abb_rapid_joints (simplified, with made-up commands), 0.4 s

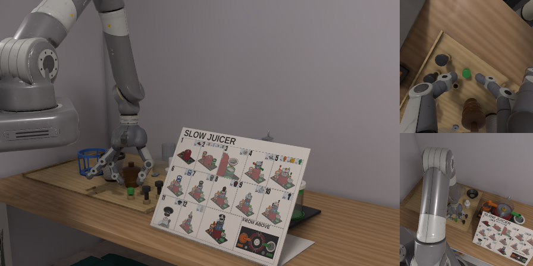R joints -50 46 -2 119 -9 25 -111, 344 301 78, -5 -12 -99, -91 41 0, 40, tips 0 -32 176, 30 124 157, 0 31 178, -30 124 157. Torso joints 978. Base. Camera 63 -1300 595, 30 93 -22, 95 -31 -2
MoveAbsJ [-49.6,46.3,-1.6,118.9,-9.2,25.2,-111.2], v10, fine, tool0;
g_MoveTo 39.7;
Set_thumb [0.0,-32.4,175.8];
Set_index [30.3,124.5,157.2];
Set_middle [0.0,30.6,178.1];
Set_ring [-30.3,124.5,157.1];
Set_torso [978.1];
Set_base [0.0,0.0,0.0];

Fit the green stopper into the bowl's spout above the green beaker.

MoveAbsJ [-49.6,46.7,-1.5,118.7,-9.1,24.8,-111.1], v10, fine, tool0;
g_MoveTo 39.4;
Set_thumb [0.0,-32.4,175.7];
Set_index [30.3,124.2,157.3];
Set_middle [0.0,30.7,178.0];
Set_ring [-30.3,124.2,157.2];
